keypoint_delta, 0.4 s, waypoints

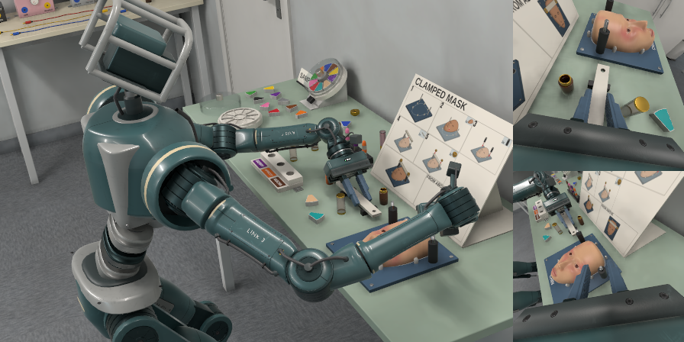R 296 879 1352, -1 61 79, 100 -1 2, 31. L 167 1000 1658, 29 63 -72, -93 0 -38, 25. Base. Camera 1024, -5 47 88, 99 11 0

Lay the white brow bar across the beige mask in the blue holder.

L499397500525498509480498490 B500500500
